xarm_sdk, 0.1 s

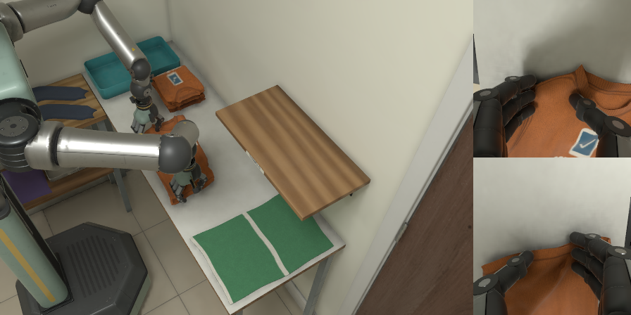R 484 -200 781, 0 0 -100, -100 4 0, 49, tips 0 -34 145, 23 31 147, 0 33 146, -23 33 147. L 465 127 779, 0 0 -100, 99 15 0, 44, tips 0 32 145, 23 -30 147, 0 -30 147, -23 -30 147. Base. Camera 175 -1086 2130, 30 54 -78, 88 -48 1
right.set_servo_cartesian([483.9, -199.6, 780.8, -180.0, 0.0, -92.0])
right.set_gripper_position(333)
right.move_thumb(0.0, -33.9, 144.8)
right.move_index(23.0, 31.1, 146.5)
right.move_middle(0.0, 33.3, 146.3)
right.move_ring(-23.0, 33.4, 146.7)
left.set_servo_cartesian([465.2, 126.7, 779.4, -179.8, 0.1, 98.9])
left.set_gripper_position(298)
left.move_thumb(0.0, 31.8, 144.8)
left.move_index(23.0, -29.8, 146.9)
left.move_middle(0.0, -30.1, 146.7)
left.move_ring(-23.0, -30.0, 146.6)
base.move(0.0, 0.0, 0.0)

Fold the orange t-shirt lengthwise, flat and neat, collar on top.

right.set_servo_cartesian([484.5, -199.6, 789.0, -179.7, -0.1, -91.8])
right.set_gripper_position(214)
right.move_thumb(0.0, -21.1, 142.2)
right.move_index(23.0, 23.6, 145.5)
right.move_middle(0.0, 26.7, 145.8)
right.move_ring(-23.0, 26.2, 145.7)
left.set_servo_cartesian([464.9, 127.1, 777.6, -179.9, 0.0, 98.9])
left.set_gripper_position(308)
left.move_thumb(0.0, 31.8, 144.9)
left.move_index(23.0, -30.0, 146.8)
left.move_middle(0.0, -30.9, 146.8)
left.move_ring(-23.0, -29.4, 146.6)
base.move(-0.1, -0.1, 0.0)
